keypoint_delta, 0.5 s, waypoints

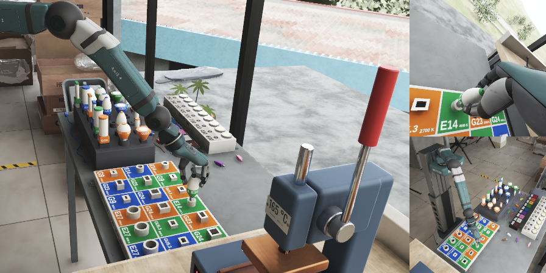R 30 670 1092, 2 100 2, 99 -2 -12, 22, tips 17 21 125, 15 70 125, 6 45 69. Base. Camera 787, 4 42 90, 100 -10 0

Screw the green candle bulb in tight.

R500500500516499497485500501t482512500i517489499m500500500 B500500500
